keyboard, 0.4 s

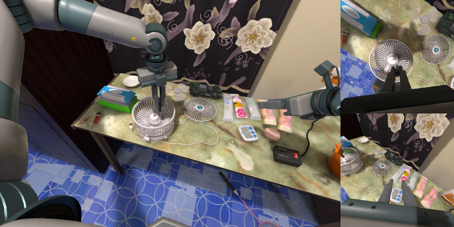R 345 400 402, -21 71 67, 95 0 30, 30. L -44 453 457, 0 100 0, 92 0 39, 14. Base. Head 17 48. Camera 614, 0 75 67, 100 0 0

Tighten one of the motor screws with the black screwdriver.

L> f1 e48 x13
